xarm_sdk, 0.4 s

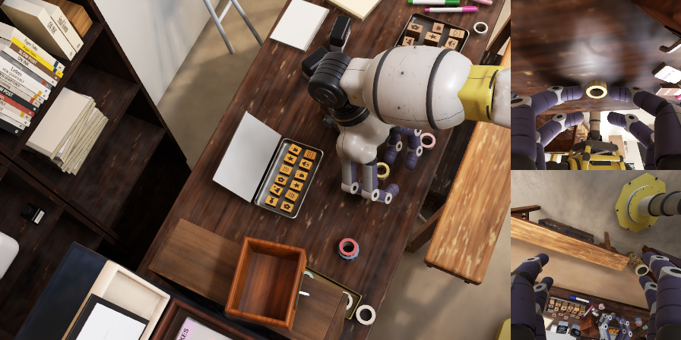R 549 -60 202, 7 16 -98, -93 37 0, 202, tips 29 -117 235, 29 116 235, -29 116 235, -29 -116 235. L 625 483 17, -40 -30 -87, 61 -79 0, 49, tips 29 37 211, 29 -38 211, -29 -37 211, -29 37 212. Camera 201 794 1279, 40 0 -92, -29 -95 -12
right.set_servo_cartesian([549.3, -60.3, 202.2, -179.8, 10.1, -111.8])
right.set_gripper_position(850)
right.move_thumb(29.5, -116.6, 234.6)
right.move_index(29.5, 116.4, 234.7)
right.move_middle(-29.5, 116.4, 234.7)
right.move_ring(-29.5, -116.4, 234.7)
left.set_servo_cartesian([624.9, 482.5, 16.9, -179.8, 29.9, 37.9])
left.set_gripper_position(207)
left.move_thumb(29.3, 37.1, 211.4)
left.move_index(29.5, -37.6, 210.9)
left.move_middle(-29.5, -37.4, 211.4)
left.move_ring(-29.5, 37.2, 211.6)

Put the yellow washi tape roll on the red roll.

right.set_servo_cartesian([549.9, -60.1, 201.8, -179.8, 10.1, -111.8])
right.move_index(29.5, 116.3, 234.7)
right.move_middle(-29.5, 116.3, 234.7)
right.move_ring(-29.5, -116.3, 234.7)
left.set_servo_cartesian([625.7, 482.4, 13.6, -179.9, 30.1, 37.8])
left.set_gripper_position(137)
left.move_thumb(29.3, 26.6, 210.4)
left.move_index(29.5, -27.1, 210.9)
left.move_middle(-29.5, -27.9, 210.4)
left.move_ring(-29.5, 27.7, 210.6)
